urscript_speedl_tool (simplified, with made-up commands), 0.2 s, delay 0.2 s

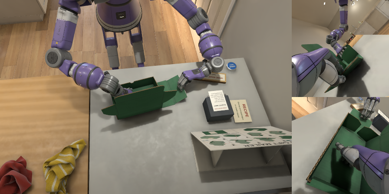R -134 1016 494, -31 95 -7, 93 31 17, 0, tips 65 96 79, 23 81 105, 5 83 111, -13 79 106. L 182 987 571, -49 79 -38, 82 56 11, 1, tips 15 -34 124, 21 -51 125, 4 -49 125, -12 -49 122. Base. Camera 1030, -1 89 46, 100 1 0

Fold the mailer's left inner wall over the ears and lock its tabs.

right: speedl(in_tool([0.000, 0.000, 0.000, 0.00, 0.00, 0.00]), a=5)
right: rq_move(255)
right: set_thumb([0.000, 0.000, 0.000])
right: set_index([0.000, 0.000, 0.000])
right: set_middle([0.000, 0.000, 0.000])
right: set_ring([0.000, 0.000, 0.000])
left: speedl(in_tool([-0.018, -0.068, -0.028, -0.40, 0.02, 0.00]), a=5)
left: rq_move(255)
left: set_thumb([0.000, 0.000, 0.000])
left: set_index([-0.001, 0.006, -0.003])
left: set_middle([0.003, 0.006, 0.002])
left: set_ring([0.000, 0.000, 0.000])
set_base([0.000, 0.000, 0.00])
